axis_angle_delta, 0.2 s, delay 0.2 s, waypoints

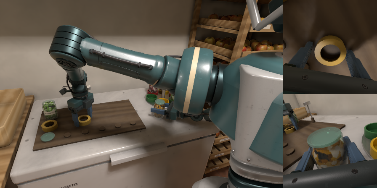R 340 363 47, 11 99 -10, 99 -11 0, 57. L 139 657 25, 0 0 -100, 98 -17 0, 73. Base. Camera -413 219 506, 85 25 -45, 31 -95 5

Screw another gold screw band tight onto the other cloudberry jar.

right position: 0.0 0.0 0.0; rotation: -0.48 -0.42 -0.77 0.1; gripper: 4.7
left position: 0.0 0.0 0.1; rotation: 0.85 0.43 -0.31 0.2; gripper: 3.3
base: -0.1 0.0 0.0
